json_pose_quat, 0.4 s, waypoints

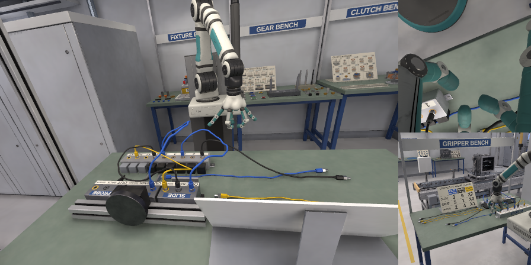R 375 135 143, 0 -2 -100, 99 17 0, 35, tips 0 -25 131, 109 -35 133, 15 21 131, -15 21 131, -108 -35 134. Base. Camera 1152 87 473, -90 -14 -41, -10 99 -11
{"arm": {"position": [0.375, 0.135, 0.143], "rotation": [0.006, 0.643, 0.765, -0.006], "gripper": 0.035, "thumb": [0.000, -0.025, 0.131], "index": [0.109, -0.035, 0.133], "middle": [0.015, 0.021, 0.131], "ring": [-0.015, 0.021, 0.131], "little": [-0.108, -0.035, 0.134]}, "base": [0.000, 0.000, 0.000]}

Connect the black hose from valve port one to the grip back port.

{"arm": {"position": [0.413, 0.231, 0.134], "rotation": [0.001, 0.386, 0.923, 0.000], "gripper": 0.038, "thumb": [0.000, -0.027, 0.133], "index": [0.112, -0.037, 0.129], "middle": [0.016, 0.022, 0.133], "ring": [-0.016, 0.022, 0.133], "little": [-0.113, -0.037, 0.130]}}
